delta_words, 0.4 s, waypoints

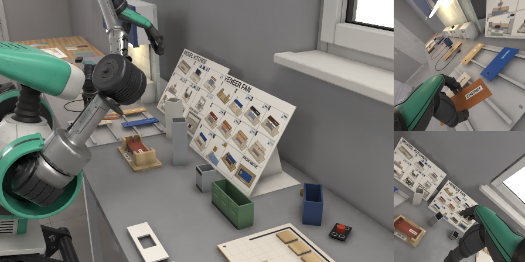R -173 280 1286, 0 100 0, 90 0 44, 96, tips 15 -12 123, 21 106 124, 4 106 125, -13 107 122, -28 104 102. L -391 603 1626, 0 100 2, 18 2 -98, 43, tips 15 -18 124, 23 -77 125, 6 -77 125, -10 -40 61, -21 -39 55. Base. Camera 685, -1 38 92, 100 1 0

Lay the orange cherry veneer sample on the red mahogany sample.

R right 0 L right 67 up 10 near 79 cw 30 tipleft 2 close 14t502477495i499513498m500512497r500499495l500500497 B500500500
